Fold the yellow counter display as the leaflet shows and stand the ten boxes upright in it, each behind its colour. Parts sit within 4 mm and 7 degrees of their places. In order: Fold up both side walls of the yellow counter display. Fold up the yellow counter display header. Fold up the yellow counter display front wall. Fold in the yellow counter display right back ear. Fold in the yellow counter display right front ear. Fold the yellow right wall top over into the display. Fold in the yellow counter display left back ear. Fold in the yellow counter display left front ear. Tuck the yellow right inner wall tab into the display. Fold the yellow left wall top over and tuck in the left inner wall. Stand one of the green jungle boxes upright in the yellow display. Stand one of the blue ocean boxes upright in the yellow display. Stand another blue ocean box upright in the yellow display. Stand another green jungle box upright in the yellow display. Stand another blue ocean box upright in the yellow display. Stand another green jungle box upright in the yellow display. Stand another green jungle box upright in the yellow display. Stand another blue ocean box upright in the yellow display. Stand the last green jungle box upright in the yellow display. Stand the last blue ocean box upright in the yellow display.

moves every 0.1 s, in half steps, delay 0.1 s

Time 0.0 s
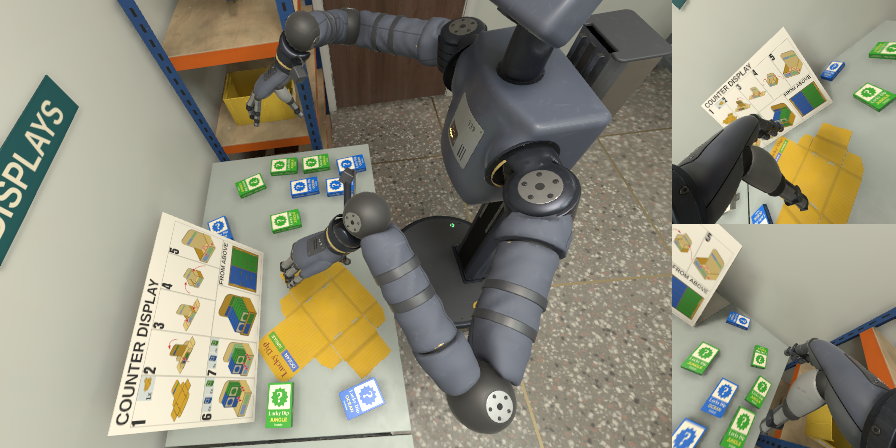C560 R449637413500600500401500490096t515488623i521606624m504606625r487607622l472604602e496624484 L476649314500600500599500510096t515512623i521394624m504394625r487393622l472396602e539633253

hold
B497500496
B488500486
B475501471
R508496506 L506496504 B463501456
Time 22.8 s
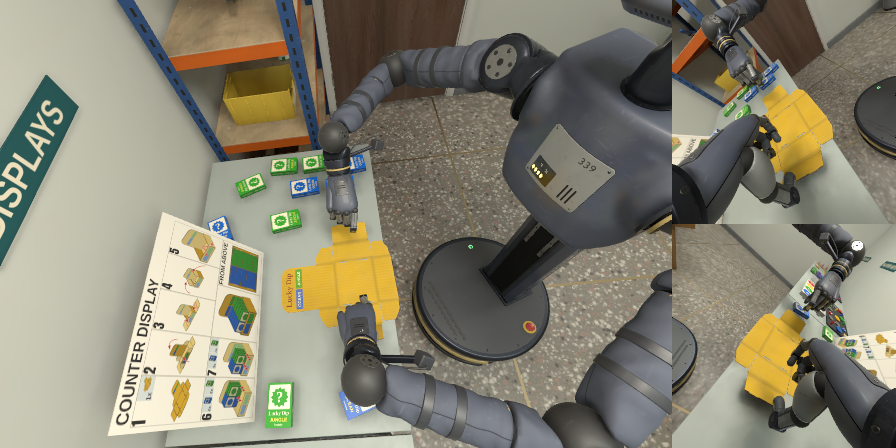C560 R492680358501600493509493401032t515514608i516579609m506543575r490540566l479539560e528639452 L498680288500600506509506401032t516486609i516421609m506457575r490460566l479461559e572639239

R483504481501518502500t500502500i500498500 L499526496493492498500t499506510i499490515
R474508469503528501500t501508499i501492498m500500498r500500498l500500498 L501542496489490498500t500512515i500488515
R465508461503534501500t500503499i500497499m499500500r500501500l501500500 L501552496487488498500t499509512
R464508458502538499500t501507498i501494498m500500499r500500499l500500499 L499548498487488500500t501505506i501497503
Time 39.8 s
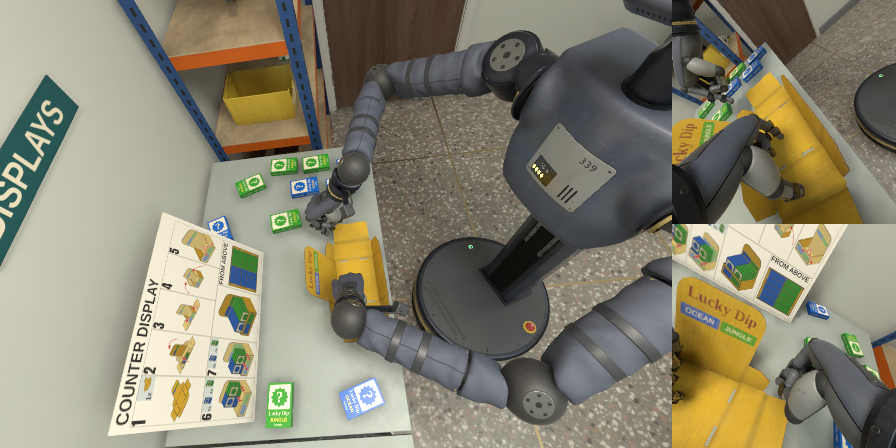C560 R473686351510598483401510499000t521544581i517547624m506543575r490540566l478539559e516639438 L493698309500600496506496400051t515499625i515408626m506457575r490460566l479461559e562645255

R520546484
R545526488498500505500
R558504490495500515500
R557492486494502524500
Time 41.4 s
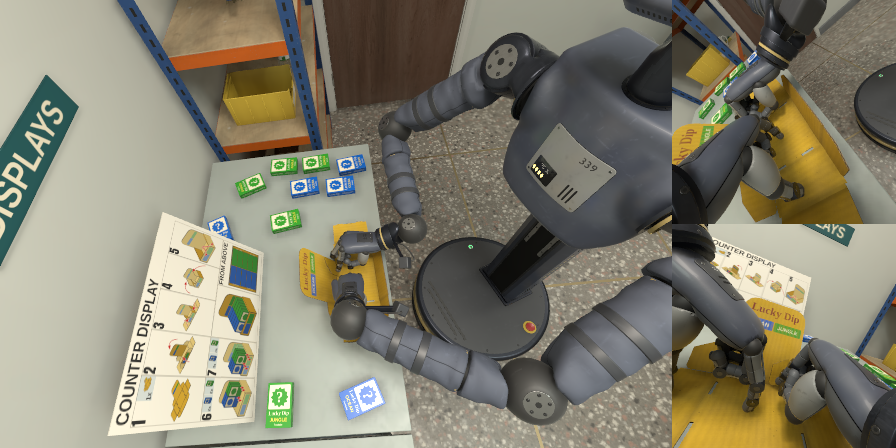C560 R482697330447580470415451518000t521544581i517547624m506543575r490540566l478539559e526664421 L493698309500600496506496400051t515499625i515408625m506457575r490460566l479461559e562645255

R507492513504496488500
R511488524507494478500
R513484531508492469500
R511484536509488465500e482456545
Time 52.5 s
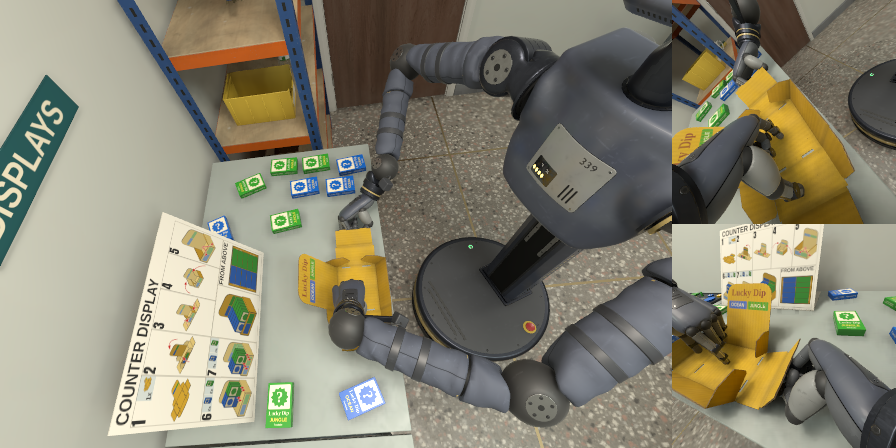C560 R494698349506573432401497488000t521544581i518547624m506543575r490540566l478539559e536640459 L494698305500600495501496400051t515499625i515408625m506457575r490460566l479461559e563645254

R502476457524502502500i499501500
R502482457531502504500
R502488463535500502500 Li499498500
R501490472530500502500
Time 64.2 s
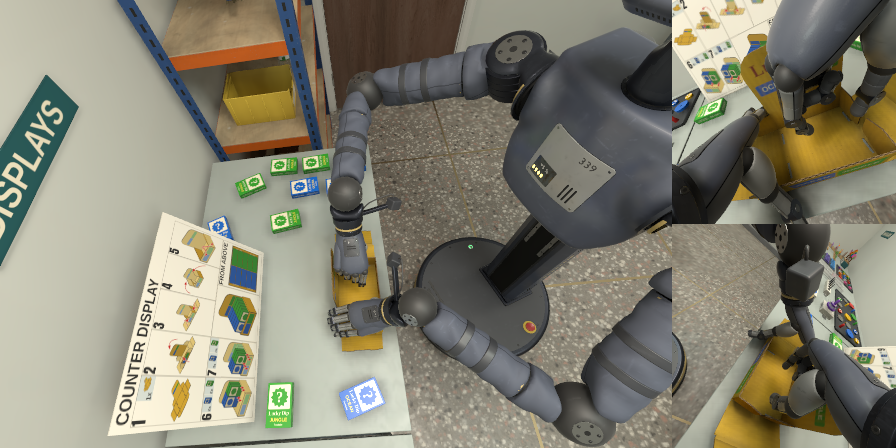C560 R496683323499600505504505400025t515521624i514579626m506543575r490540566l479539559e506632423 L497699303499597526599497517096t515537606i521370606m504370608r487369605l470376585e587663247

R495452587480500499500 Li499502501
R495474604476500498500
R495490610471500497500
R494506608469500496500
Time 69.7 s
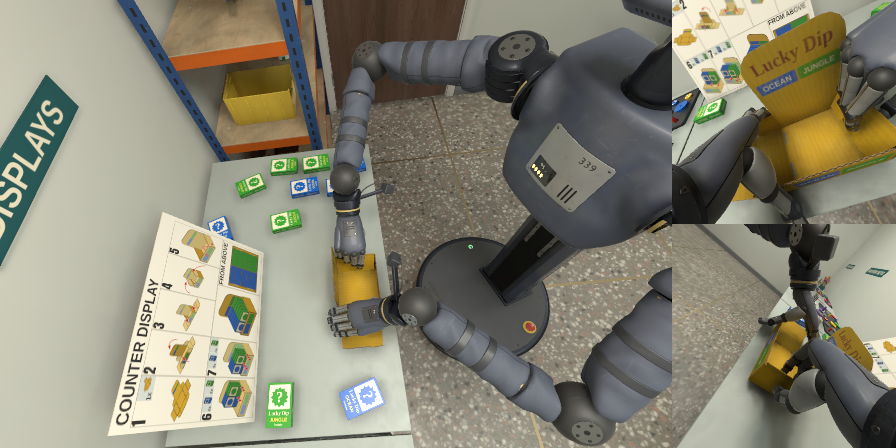C560 R495693334500598482504482402006t515532623i516563625m507543570r490541562l479540556e510622438 L497699303499597526599497517096t516536606i521370607m504370608r487369605l470376585e587663247

Rt501508498i501491497
R500500500t501509498i501490497m500501499r500501498l500500499
Rt501510497i502489497m500500499l500500499
Rt501511496i502488496m500500498
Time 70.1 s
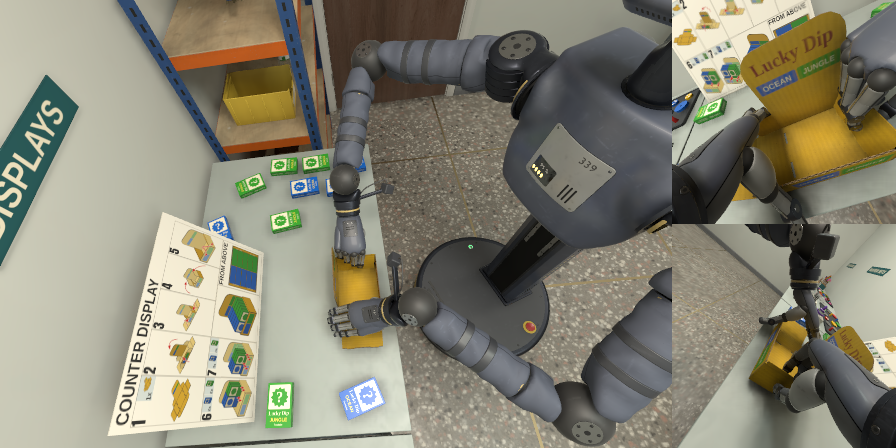C560 R496693334501598483504483402002t516535623i516561624m507544568r490541561l478540555e510622438 L497699303499597526599497517096t515536606i521370607m504370608r487369605l470376585e587663247

Rt501513496i502487496l500500499
Rt501514496i502486495r500500499
Rt501514495i502485494m500500499l500501499 Li500501500
Rt502515495i503483494r500500499
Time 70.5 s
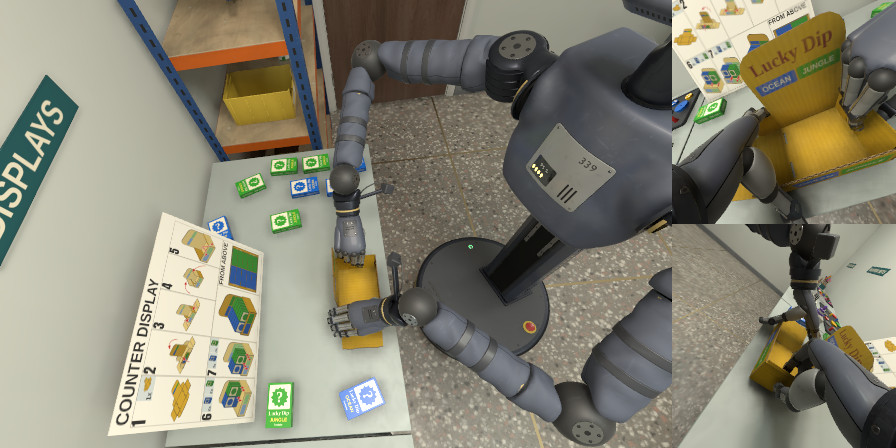C560 R495693334501598483504483402000t516537623i516559624m507544566r490542559l478540554e510622438 L497699303499597526599497517096t514536606i521370607m504370608r487369605l470376585e587663247

Rt502516494i503482493m500500499r500501499l501501499 Lt501500500
Rt502517494i503481493r500501498
Rt502519493i504480492m500501499l500500499
hold
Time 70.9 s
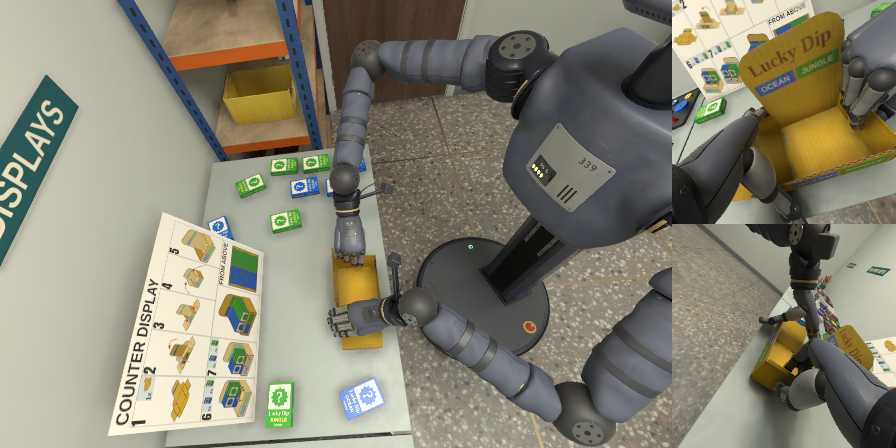C560 R495693334501598483504483402000t516538623i516558624m507544565r490543558l479541553e510622438 L497699303499596526599497517096t515536606i521371607m504370608r487369605l470376585e587663247

Rt502520492i504478490m500501498l500500499
Rt500520491i500477488r499500499 Lt501500500i500499500
hold
hold
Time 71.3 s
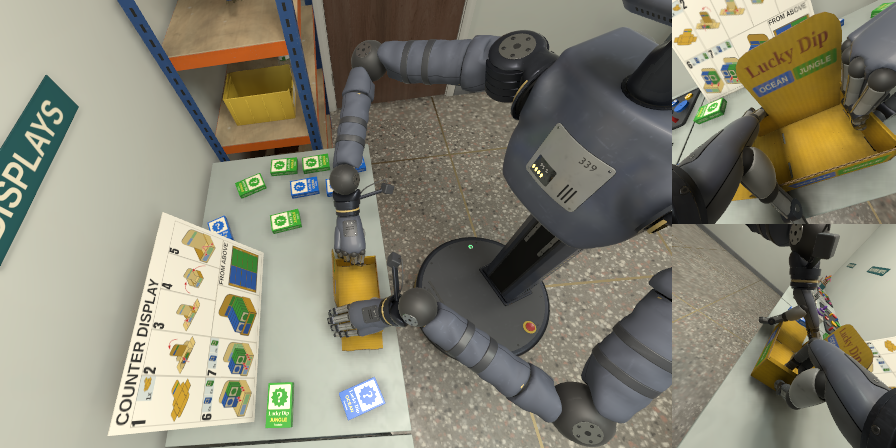C560 R495693334501598483504483402000t516541622i516556624m507545564r490543557l478541552e510622438 L497699303499596526599497517096t515536606i521370607m504370608r487369605l470376585e587663247

R500502500t502513495i503484493m500500499r500501499l500501499
R500508500t501508498i502488496 Li500501501
R499514498t501504499i501491497
R500514500t501502500i501494498 Li500502501
R500514500t501502499i501495498
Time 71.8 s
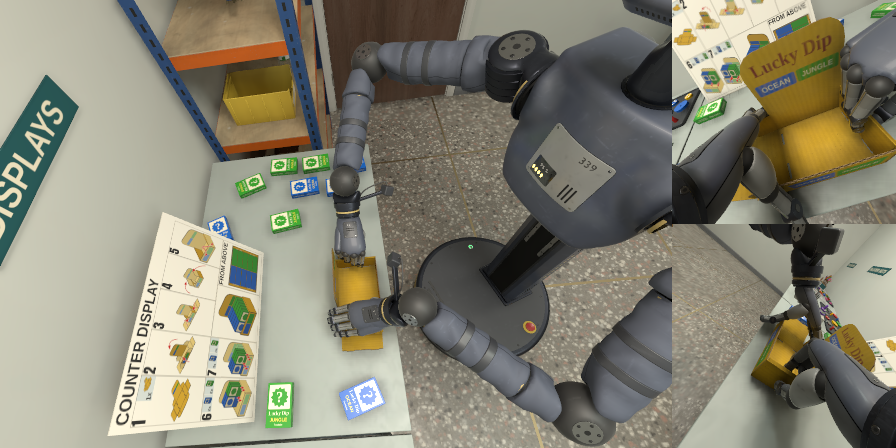C560 R495695334501598483504483402000t516540623i516556625m507545563r490543556l478542551e510622438 L497699303499596526599497517096t516537606i521369607m504370608r487369605l470376585e587663247

R500516500t501501500i501497499m500500501 Li501502500
R501516502t501500500i500498499r500499501l501499501
R501516502i500499500m500499503r500499502 Lt499500500
Ri499500500l501499502
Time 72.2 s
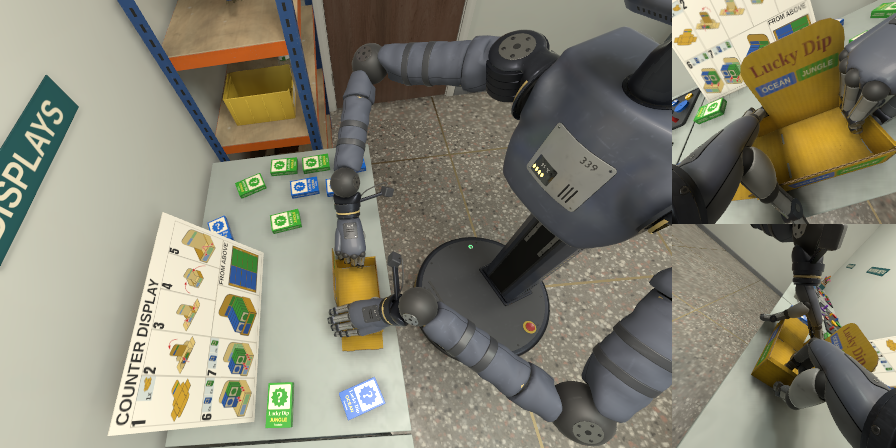C560 R495695334500598482504482402000t516538623i516556624m507545562r490543556l478542551e510623437 L497699303499596526599497517096t516537606i522371607m504370608r487369605l470376585e587663247

Rt500501500m500500502 Li500499500
Rt500501500 L493494498501500502500
Rt500501500i500499500m500501499r500500499l500500499 L485482495499498504500
Rt500499500i500501500 L486466479499498504500
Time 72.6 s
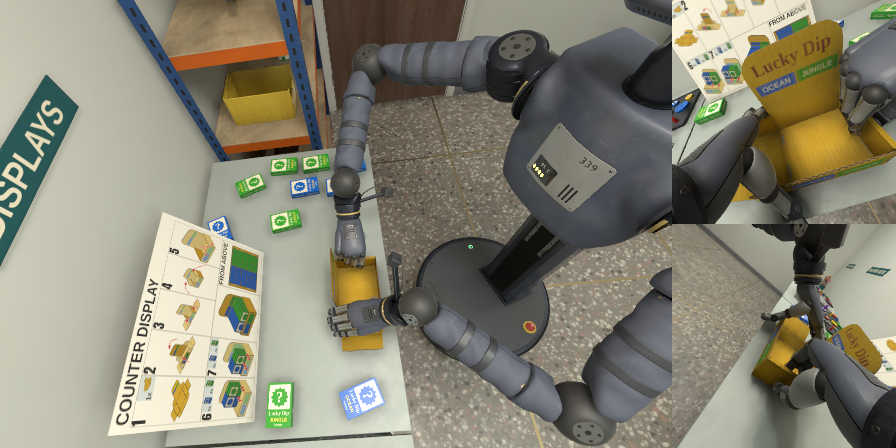C560 R495696334500598482504482402000t516537624i516557624m507545563r490542558l479541553e510624437 L496698303498596526599498517096t515537606i522370607m504370608r487369605l470376585e587663247

Rt500501500i500499500 L494456460499498503500
R501506502t500499500i500501500m500499501 L498448441494500502500i499500500
R501502502t500501500i500500499 L495444432491504503500
R501498502t500493500i500507500m500499502r500500502l500500501 L491448438489506504500
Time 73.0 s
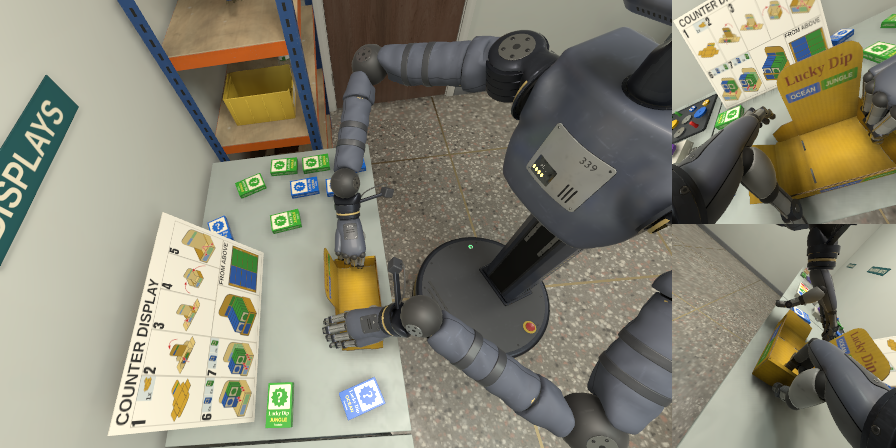C560 R495696334500598482504482402000t516536624i516557625m507546561r490542557l478541552e510624437 L495690296495597524598500518096t515537606i522370607m504370608r487369605l470376585e587659242

R501492504500498500500t499494500i499506501m500497506r500500503l500500503 L492460454488506502500
R500482500504498501500t499490500i499510501m499497507r500500504 L495476474492506501500
R498474494511498500500t499484501i499516501m499499508r500500504l500500503
R499476490515498501500t499481500i499519500l500500503 L499500496
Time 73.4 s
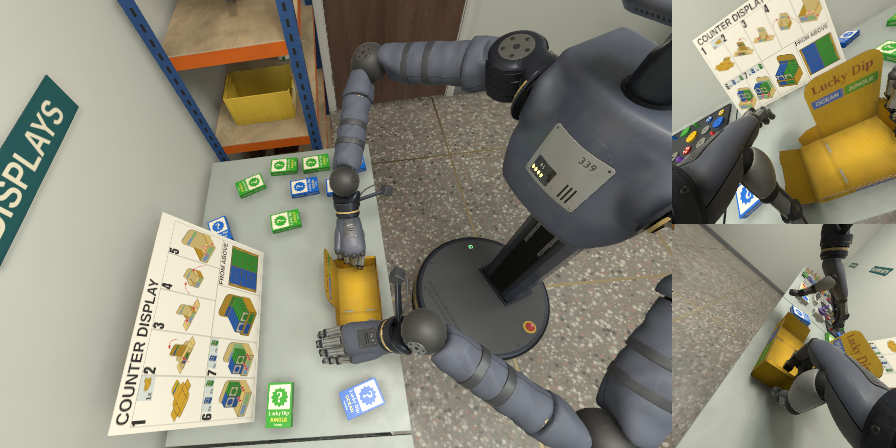C560 R495693334501599485505484401010t516528624i515565625m507542568r490542560l478541555e510622437 L493681285495598517599503513096t515537606i521370607m504370608r487369605l470376585e587653237

R498484488519500500500i500515500m500500502l501498504
R499492490519500500500t500491500m500500503r500500502e480476469 L500500500
R499498492515500501500l501499502
R502500493509500501500l500500501
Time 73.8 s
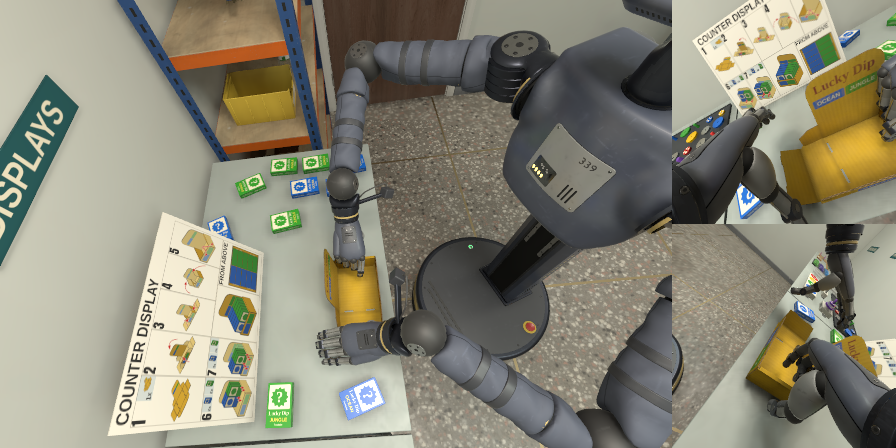C560 R495691332501600497506497400037t515511624i515583625m506543572r490542563l479539559e506618432 L493681285494598517599503513096t515537606i521370607m504370608r487369605l470376585e587653237

R502504493m500501501r500499501
R500510494r500499501
R501518496
R501524497r500499501
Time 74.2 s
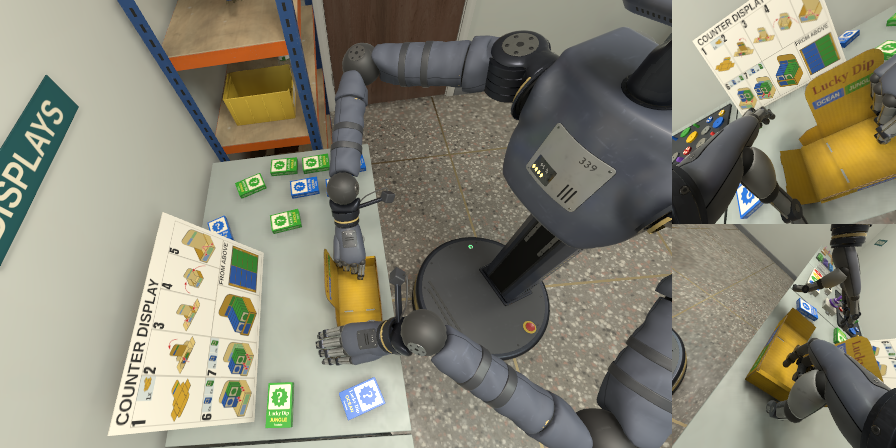C560 R495692331500600500506500400038t515510625i515583625m506544574r490541565l478539559e504617429 L493681285494598517599503513096t515537606i521370607m504370608r487369605l470376585e587653237

R502530499
R500532500
R500530500503500501500r500500501
R502520499
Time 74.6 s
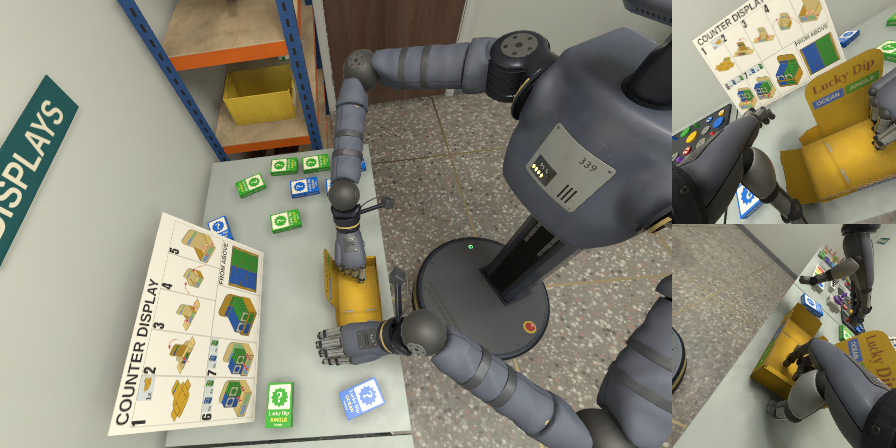C560 R495698331500600500506500400038t515510625i515583625m506544574r490540566l478539559e504620427 L493681285494598517599503513096t515537606i521370607m504370608r487369605l470376585e587653237

R500512500
Ri500502501
Ri500503501
hold
Ri499505501 Lt507496504i501499500m500499500
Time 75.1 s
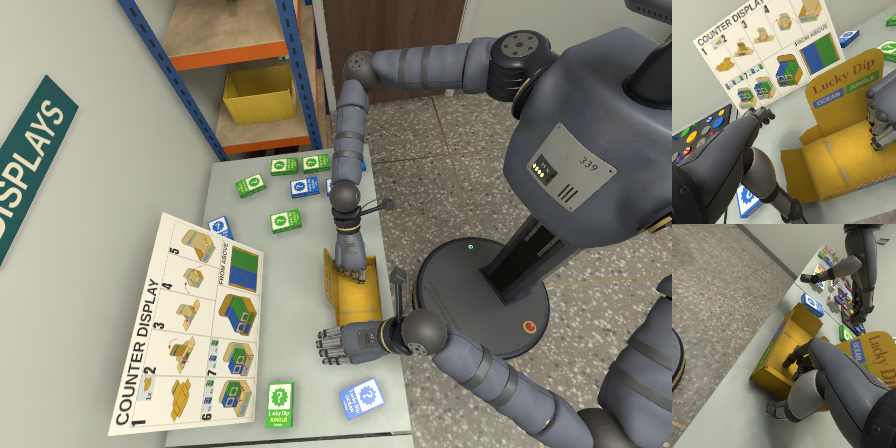C560 R495699330500600499506499400037t515510625i515581625m506544574r490540566l478539559e504621427 L494681285494598517599503513096t515537606i521370607m504370608r487369605l470376585e587653237

Ri499505500 Lt537473511i502495497m500495500r500498499
Lt562440504i504490494m500488499r499497500l498499499
Ri499506500 Lt561409484i505489492m500484497r497491496l494499499
Lt525396463i504493495m500482493r496491496l492499498
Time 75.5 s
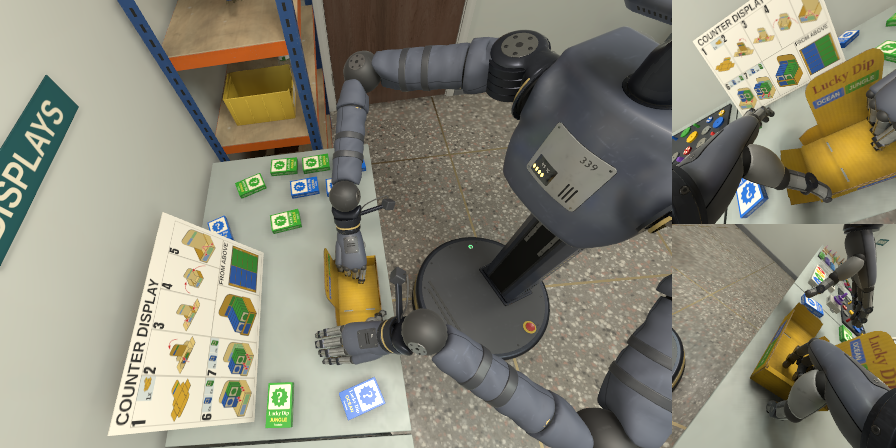C560 R495699330500600499506499400037t515510625i515581625m506544574r490540566l478539559e504621427 L494681285494598517599503513096t549514616i523365604m504364608r487368604l469376584e587653237

Ri500507500 Lt483412462i502496496m500489495r496490494l492500499
Lt475449476m500500501r498499500
Lt483481492i499503504m500504504r499500500
Ri499507500 Lt493504505i493526521m500525517r500512510l499502502
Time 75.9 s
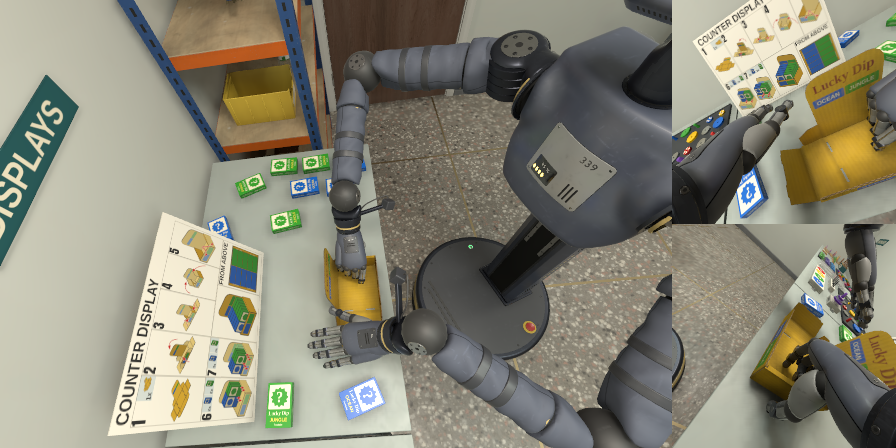C560 R495699330500600499506499400038t515510625i515582625m506544574r490540566l478539559e504621427 L494681285494598517599503513033t565401576i527357597m504349604r483358600l461377585e587653237

Ri499508500 Lt489521513i490558531m500575515r502552520l502525517
Lt478536512i492582523m501597485r506592497l511566512
Lt466545500i498571507m502580458r507588459l516580481
Lt471535494i501542498r505551448l513557458
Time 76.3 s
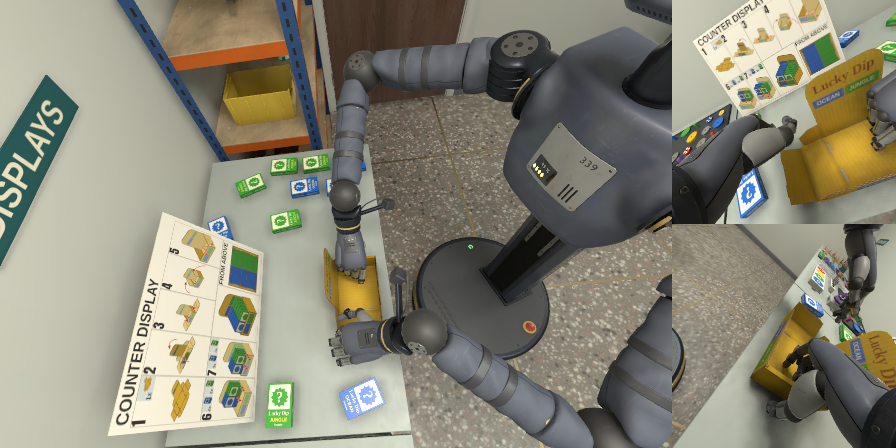C560 R495699331500600499506499400038t515510625i515582625m506544574r490540566l478539559e504621427 L494681285494598517599503513000t547425589i516423629m505437611r487431614l468422605e587653237

Ri499509500 Lt482522493l509522464
Li500502499m501502493
Lt495503496m500500494r500500497l501500495
Lt497502498l500499496
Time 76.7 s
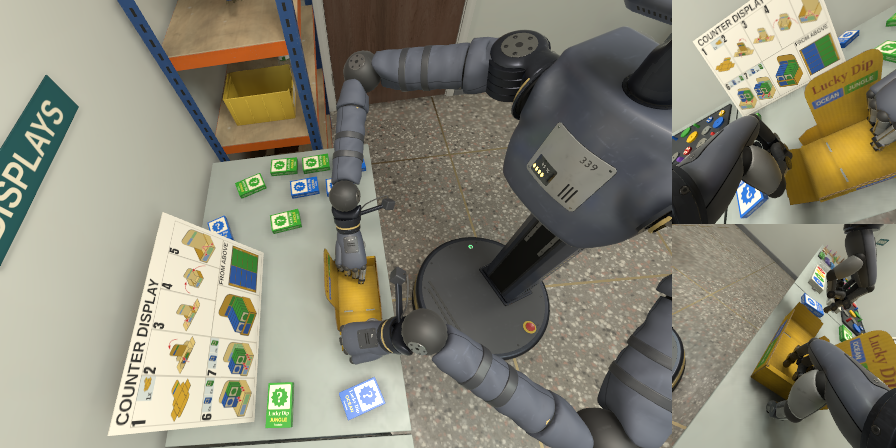C560 R495699331500600499506499400038t515510625i515583625m506544574r490540566l478539559e504621427 L494681285494598517599503513000t524454582i518451625m506457578r490460568l478462563e587653237

Lm500500497
R500512500 L484502502
L463506505
Ri500508500 L438510509500502500500
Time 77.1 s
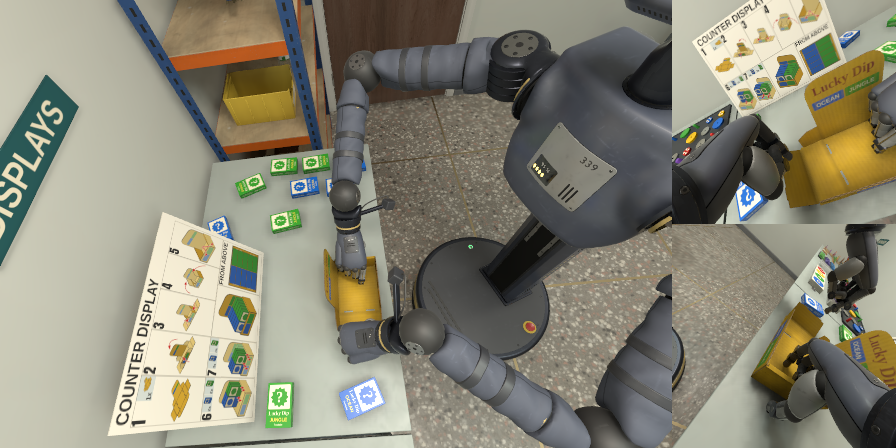C560 R495699330500600499506499400039t515510625i515584625m506544574r490540566l478539559e504621427 L492681285494598517599504513000t521456581i518452624m506456574r490460567l478461560e586653237

L416516515
L426532518500502500500e446494540
L460558519
L500560517
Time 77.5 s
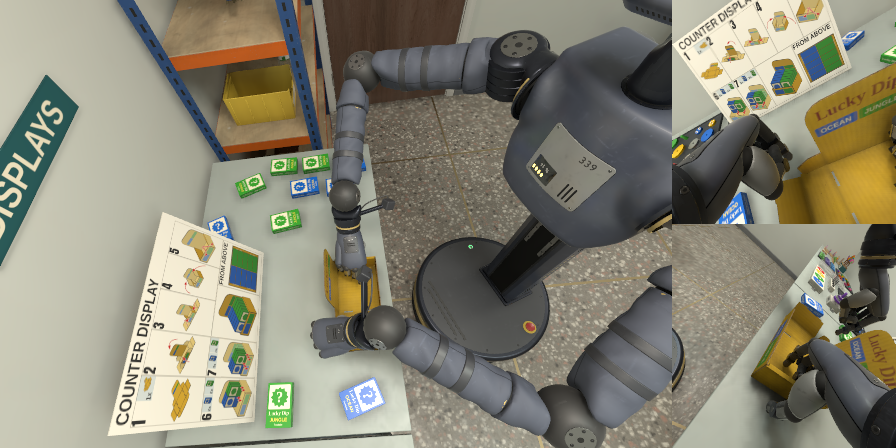C560 R495699331500600499506499400039t515510625i515584626m506544574r490541566l478539559e504621427 L477686289495598517599503511000t521456580i518452624m506456574r490460567l478461560e575651245

L527544516
Ri500507500r500499499 L543520519503500508500
L554504525507498514500
Ri500507499 L548496534510494522500i499497501
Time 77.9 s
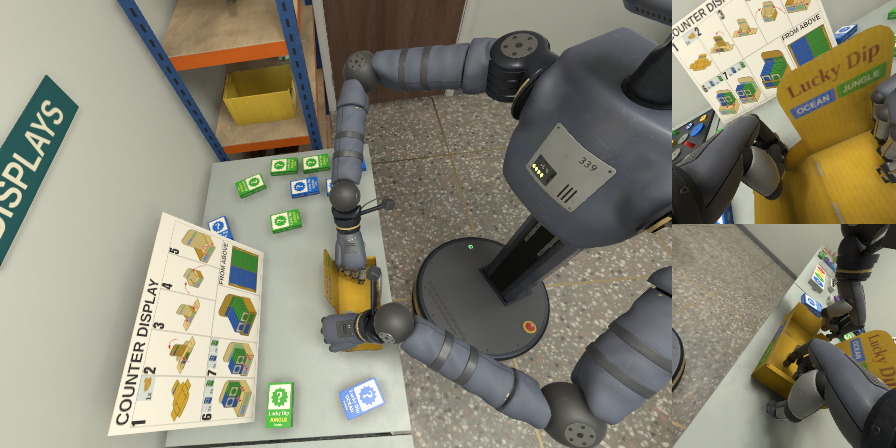C560 R495699330500600499506499400039t515510625i515584626m506544574r490540566l478539559e504621427 L483694293492598518599506511000t521456580i518451625m506456574r490460567l478461560e579657246

Ri500507499 L534496541510490528500
Rr499500500 L519500540507488531500i499498501
L508502535504490535500i499500500
L500504530502492535500i500502500
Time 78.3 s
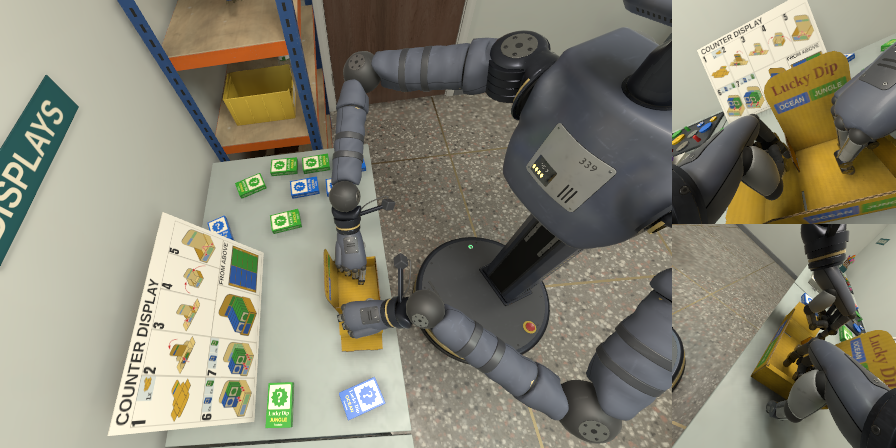C560 R495699330500600499506499400039t515510625i515584625m506544574r490540566l478539559e504621427 L489692301470593523594526519000t521456580i516447626m506457574r490460567l478461560e591666248

L495508527502494535500i500504499e537542540
L487510524502494535500i501505498e536540547
Ri500506501r501500500 L485510522500494536500i501506498e536542559
L486510520500494530500i501505498e532538561
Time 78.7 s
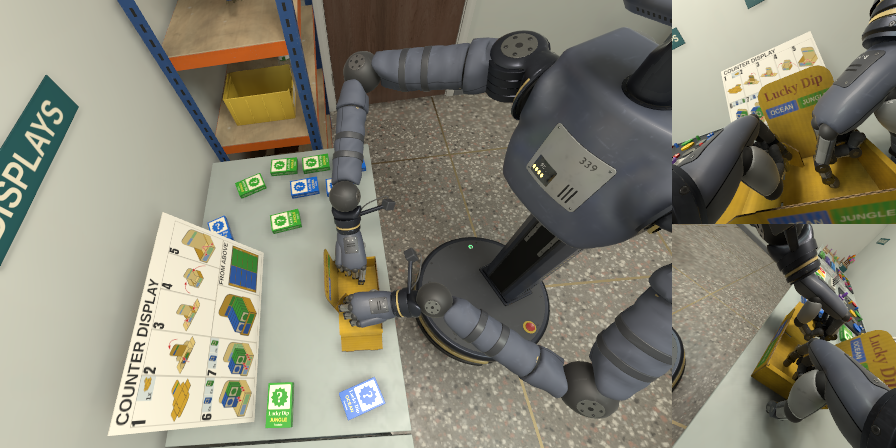C560 R495699330500600500506500400039t515510625i515584625m506544574r489540566l478539559e504621427 L487693307446581522583549524000t521456580i517452624m506457574r490460567l478461560e600675256

L488510515500496523500i500502499e525530553
L492506507499496515500i500501499
Li500499500
Ri500506500 L501500496501500497500
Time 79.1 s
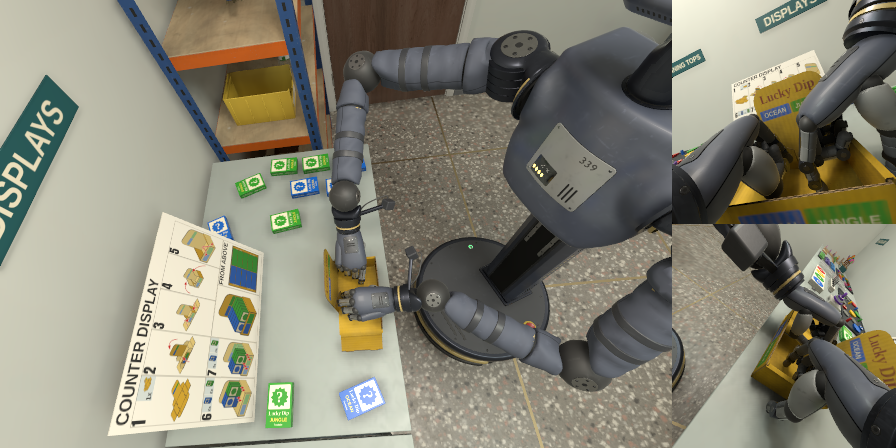C560 R495699330500600499506499400039t515510625i515584626m506544574r490540566l478539559e504621427 L485694310434572520574561526000t521456580i518456622m506457574r490460567l478461560e605682267

L503498490500502489500i499496502
L507494485499504479500i499495502
L510494481500504470500i499496502
L511492477501506466500
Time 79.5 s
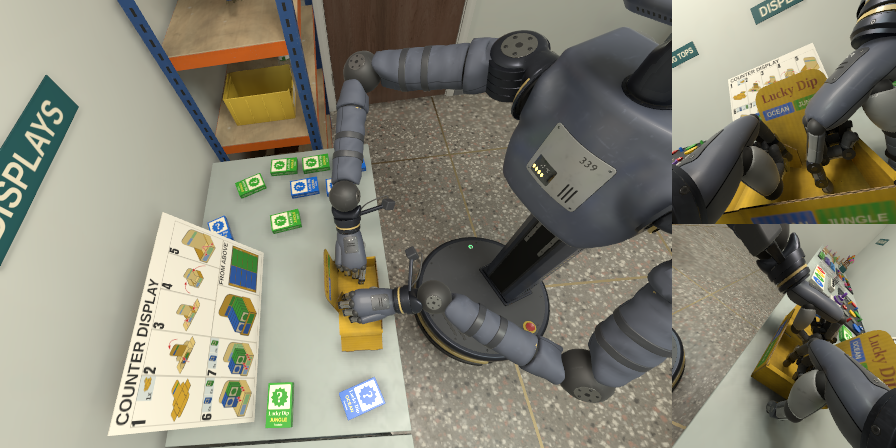C560 R495699330500600499506499400039t515510625i515584626m506544574r490540566l478539559e504621427 L486694308439577521579556525000t521456580i517453624m506457574r490460567l478461560e603679262

L512494474500508464500i500498501
L508494469498508465500i500501500
Rr499499500 L503496467496510465500
L503498461496510465500
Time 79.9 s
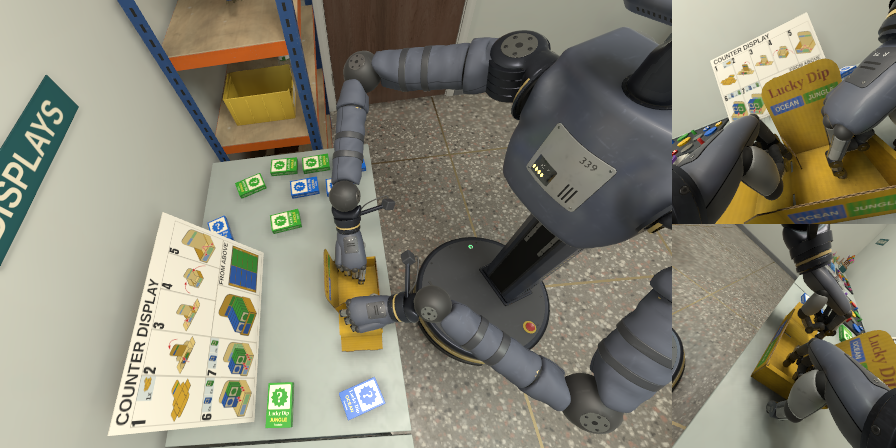C560 R495699330500600499506499400039t515510625i515584626m506544574r490540566l478539559e504621427 L490692302464591522593532520000t521456580i517451625m506457574r490460567l478461560e596670251

Ri500505500 L509498454494510466500e469446456
L529498449491508469500e491452452
Ri500505499 L555502444491506476500e520464450
L574504450494504483500
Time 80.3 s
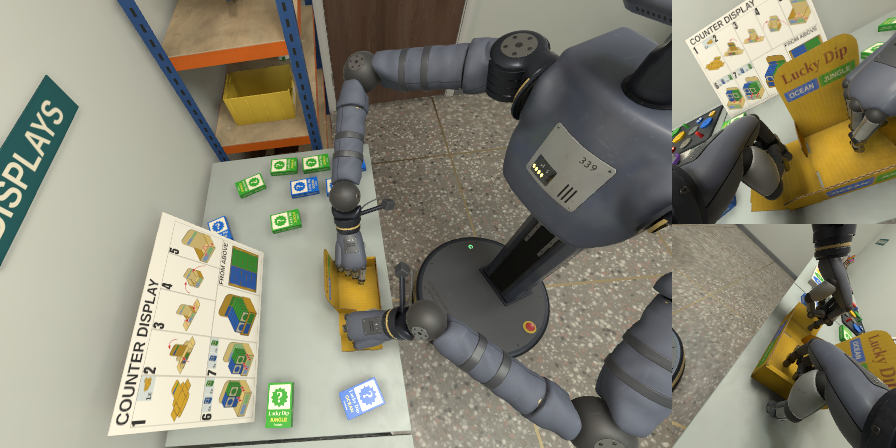C560 R495699330500600499506499400038t515510625i515583626m506544574r489540566l478539559e504621427 L495692292487597519599510513000t521456580i517452625m506457574r490460567l478461560e590660241

Rr501500500 L581504459496502489500
L576506481
L563508505501500497500
Rr500501500 L540508522
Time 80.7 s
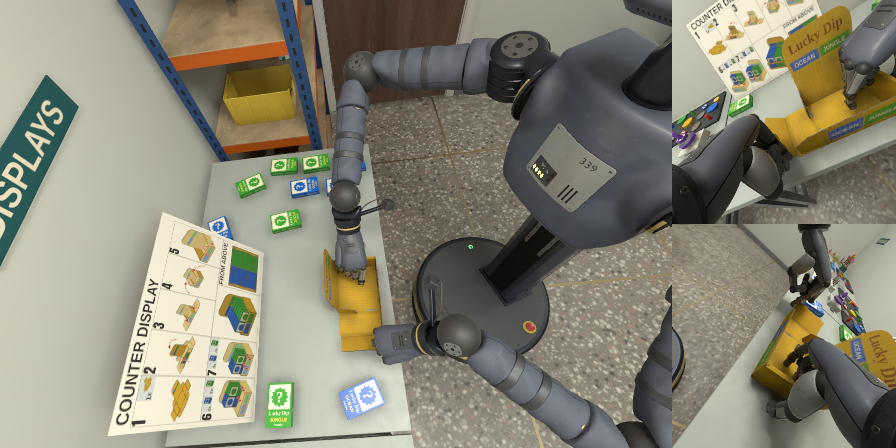C560 R495699330500600500506500400039t515510625i515584625m506544574r490540566l478539559e504621427 L512693286494598516599504511000t521456580i517452625m506457574r490460567l478461560e602656232

Ri500505501 L515506531
L499504534
L496504536
L480502520
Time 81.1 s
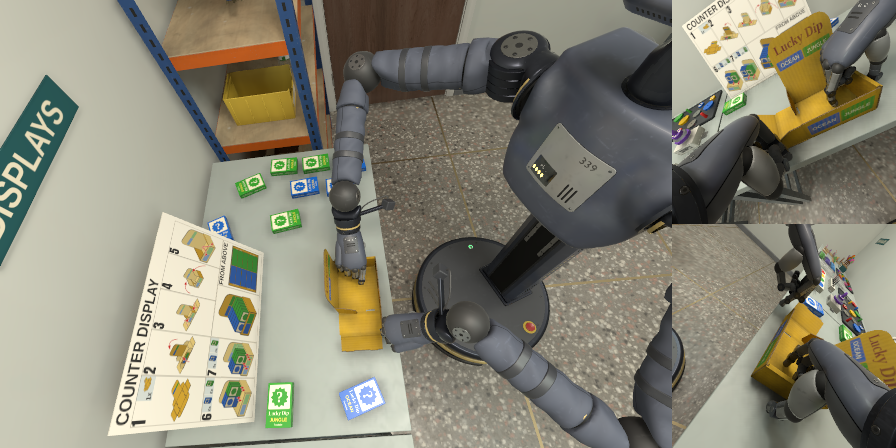C560 R495699330500600499506499400039t515510625i515584625m506544574r490541566l478539559e504621427 L515694292494598517599504512000t521456580i517452625m506457574r490460567l478461560e604659234

L454500502
Rr500499500 L436498499498500501500
L433496515494498502500e440498528
L446496540492496501500
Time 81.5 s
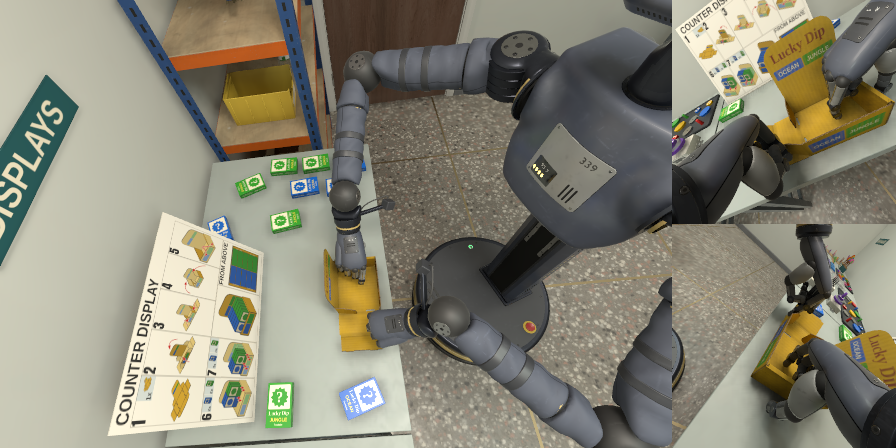C560 R495699330500600499506499400039t515510625i515583625m506544574r490540566l478539559e504621427 L506694294494599516599504512000t521456580i517453624m506457574r490460567l478461560e597660238

L466496561490492497500
L491500563495488487500
L509502550501488474500
L518502534504492471500
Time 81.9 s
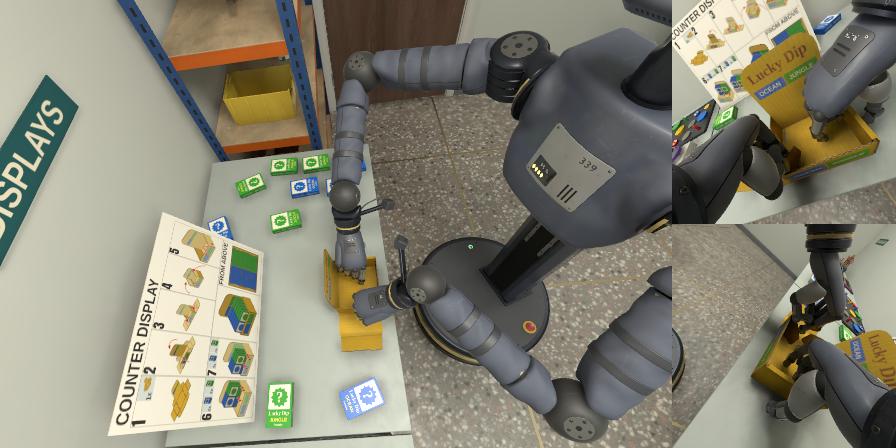C560 R495699330500600499506499400039t515510625i515583625m506544574r490540566l478539559e504621427 L501693306500599511598498518000t521456580i517452625m506457574r490460567l478461560e584662248

Ri501504500 L517502524504496475500
Rr500500499 L511502513503498484500i500501500
hold
Ri500504500 L496502495499500503500
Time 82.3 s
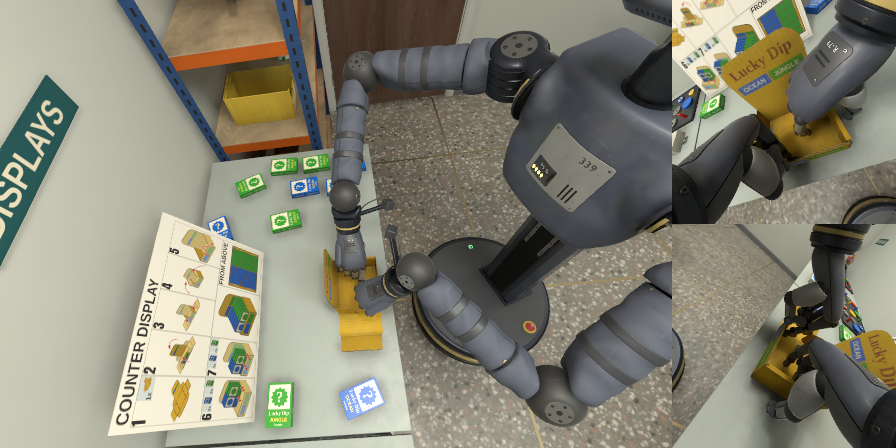C560 R495699330500600499506499400039t515510625i515583625m506544574r490540566l478539559e504621427 L504694310514598514596483521000t521456580i517451625m506457574r490460567l478461560e578662253

L490500491497502510500
L485500482496504518500
L479498471495506527500
Rr499500500 L479496452501508527500
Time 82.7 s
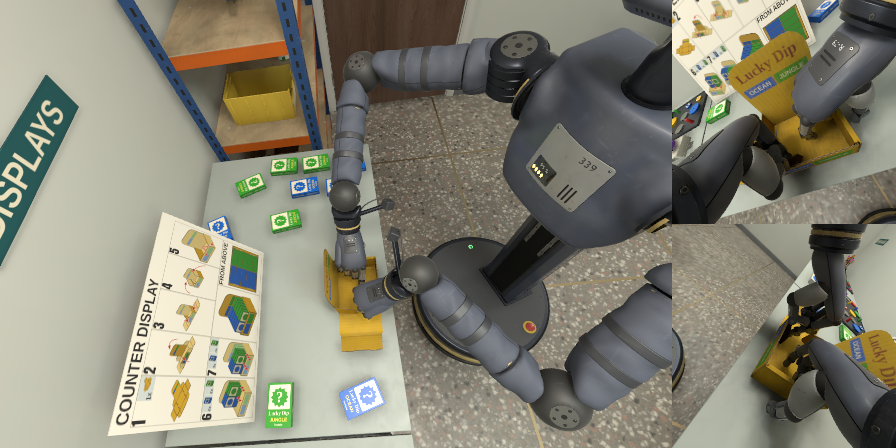C560 R495699330500600499506499400039t515510625i515583625m506544574r490540566l478539559e504621427 L502693308505599511598493519000t521456580i517453624m506457574r490460567l478461560e579662252

L483494429507512521500e551484440
L486488424517514511500
L487478433527512505500
L488480436532512501500
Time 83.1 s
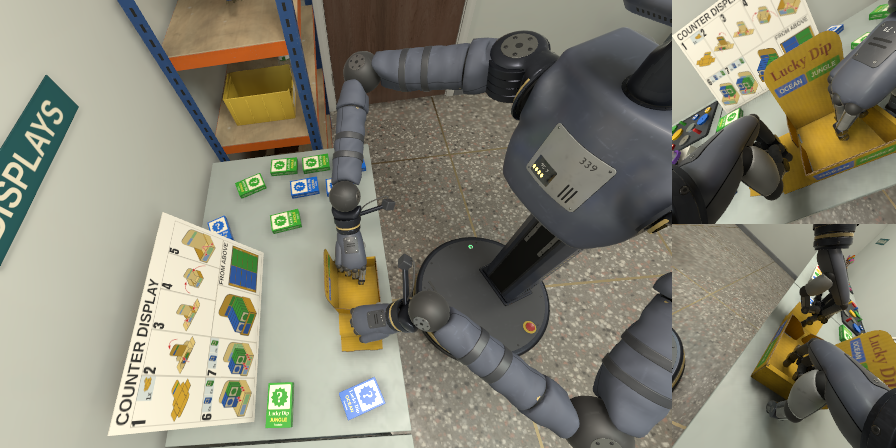C560 R495699330500600499506499400038t515510625i515583625m506544574r489540566l478539559e504621427 L498691295494598519599504511000t521456580i517453624m506457574r490460567l478461560e589659241

Rr501500500 L493488426534514499500
L496498418532514499500
Ri500504501 L498504416532514501500
L496516436528512501500
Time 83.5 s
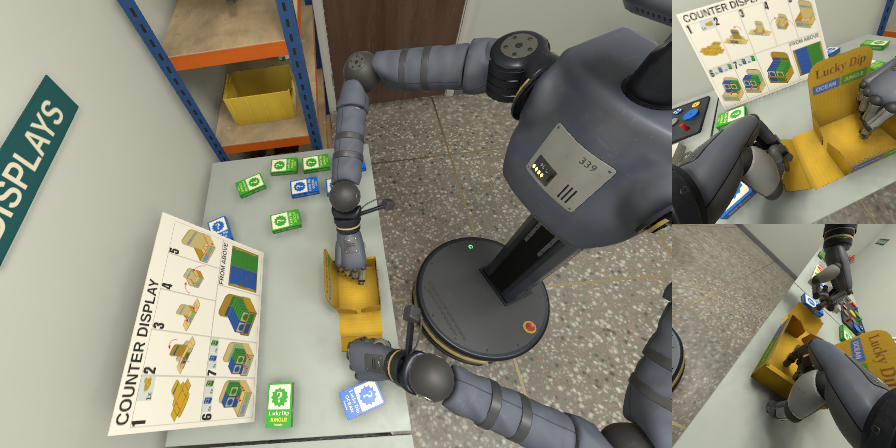C560 R495699330500600499506499400039t515510625i515583625m506544574r490540566l478539559e504621427 L497689280497591542600503502000t521456580i517453624m506457574r490460567l478461560e597653232

L496532465519506500500
L499534490511502500500
L499518498
L499506498
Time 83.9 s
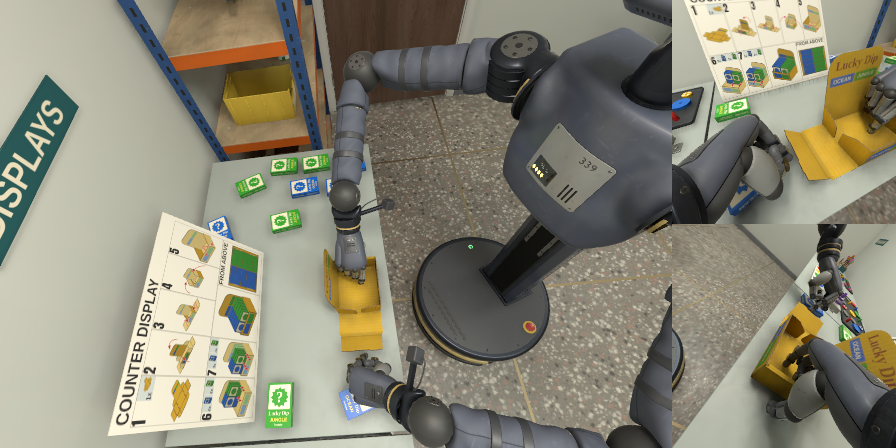C560 R495699330500600499506499400038t515510625i515583626m506544574r490540566l478539559e504621427 L497694273498585553600503498000t521456580i517453624m506457574r490460567l478461560e600654231

hold
hold
Ri500505500 L499504503
Ri500505499 L496514514506502498500
L497522527512504498500
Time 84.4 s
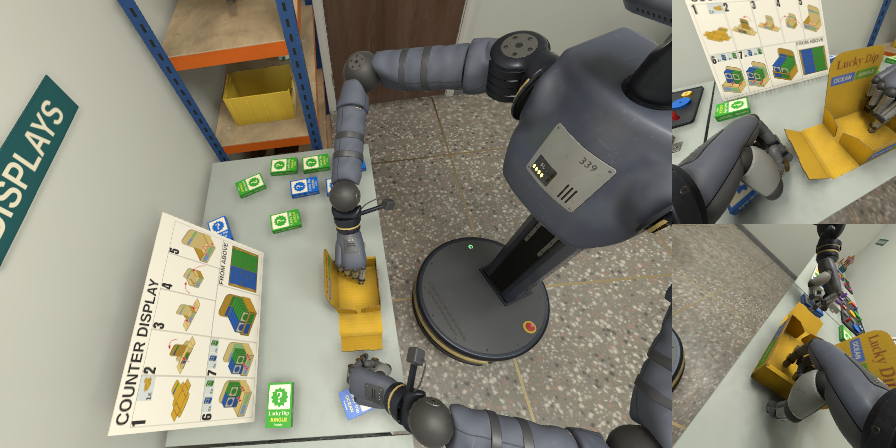C560 R495699330500600499506499400038t515510625i515583626m506544574r490540566l478539559e504621427 L497694274498585553600504498000t521456580i517453624m506457574r490460567l478461560e600654231

Rr499500501 L496510536516504498500
L496486537517502500500
L497466539
Ri500504500 L498458541500500500500i500499500
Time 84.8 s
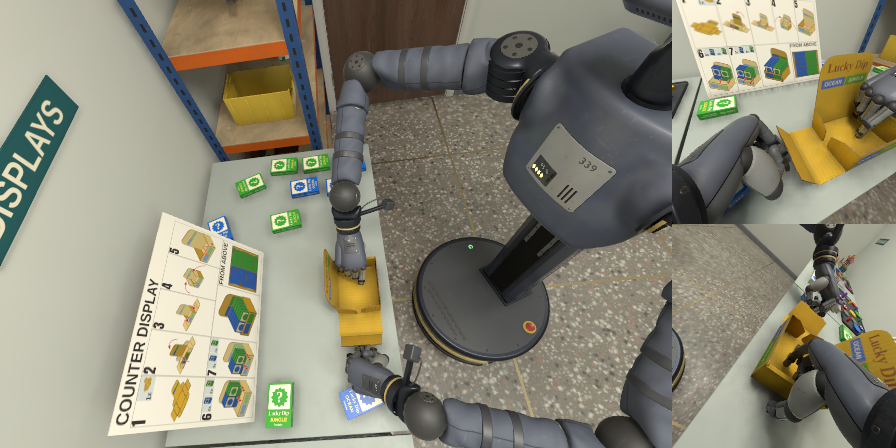C560 R495699330500600499506499400039t515510625i515584625m506544574r490540567l478539559e504621427 L496695281500579562600503496000t521456580i517453624m506457574r490460567l478461560e599657234

Rr501500499 L497458546489498500500i500498501
L499464551485498499500
L498472554483500500500
Ri500504501 L496482554483500500500
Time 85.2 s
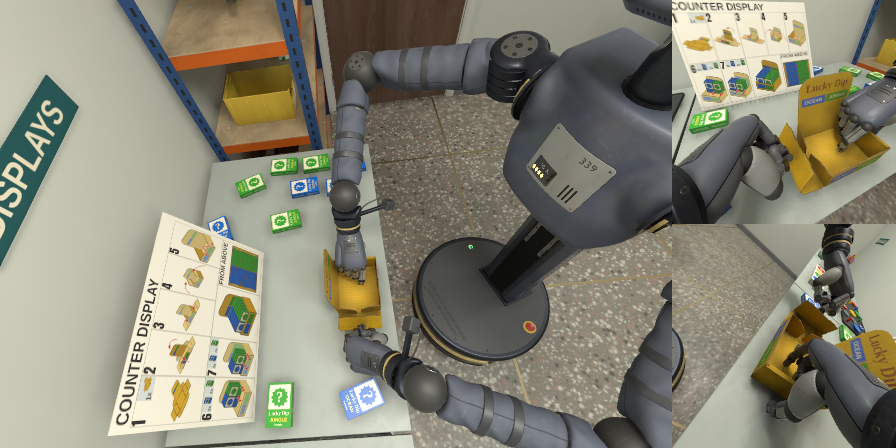C560 R495699330500600499506499400039t515510625i515584625m506544574r490540566l478539559e504621427 L496686290499582557600503497000t521456580i518453624m506457574r490460567l478461560e596655234

L497490552485500501500
L497494546487500500500i499498501e475498513
L497498527
Ri500504500r499500500 L497500503
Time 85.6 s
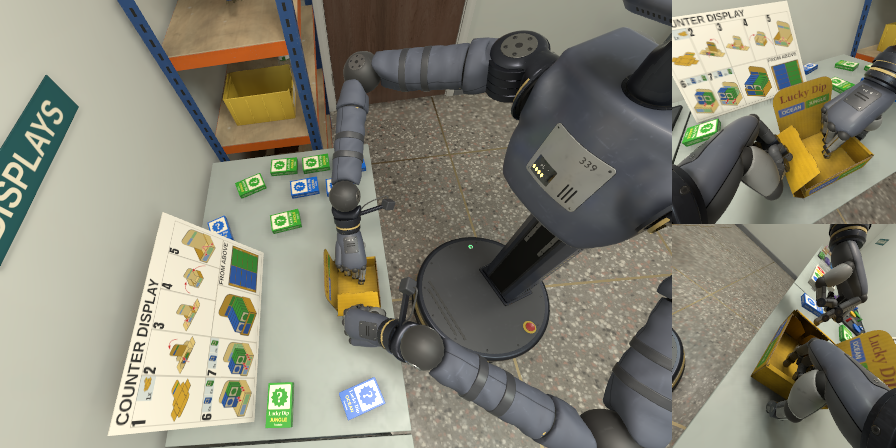C560 R495699330500600499506499400039t515510625i515583625m506544574r490540566l478539559e504621427 L496684300499587549600503496000t521456580i518452624m506457574r490460567l478461560e590655237

L499508475502500499500
L500514447504500501500
L503522418502502499500
L501524406495506498500
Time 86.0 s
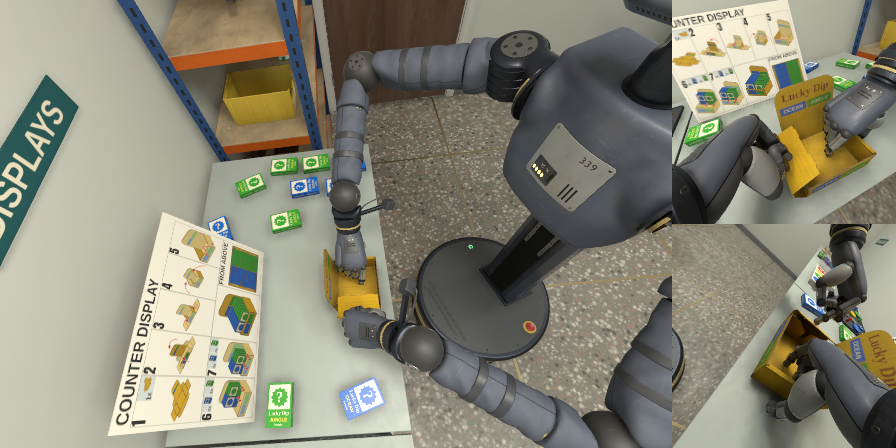C560 R495699330500600499506499400039t515510625i515584625m506544574r490540566l478539559e504621427 L496684299499588548600503496000t521456580i517452625m506457574r490460567l478461560e591654235

Rr501500500 L500516422482510496500
L497504450471516496500i500501500
L497494469465520498500
L496490478467520497500
